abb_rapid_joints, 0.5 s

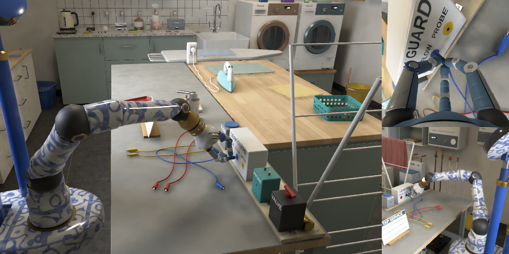R joints 57 41 81 96 -66 44 -141, 669 -6 66, 66 6 -75, -75 -5 -67, 7, tips 0 -18 147, 8 3 146, -8 2 145. Torso joints 332. Base. Camera 390 -1007 634, 14 90 -41, 99 -15 2
MoveAbsJ [56.6,40.8,81.4,96.2,-65.6,43.7,-140.8], vmax, fine, tool0;
g_MoveTo 7.3;
Set_thumb [0.0,-17.6,146.8];
Set_index [8.4,2.6,145.6];
Set_middle [-8.2,2.5,145.5];
Set_torso [332.4];
Set_base [0.0,0.0,0.0];

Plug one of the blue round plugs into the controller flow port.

MoveAbsJ [55.4,41.1,80.7,95.2,-66.0,43.9,-140.7], vmax, fine, tool0;
g_MoveTo 0.0;
Set_thumb [0.0,-18.1,146.9];
Set_index [-1.5,1.8,141.3];
Set_middle [2.2,-0.4,140.3];
Set_base [-0.1,0.2,0.0];
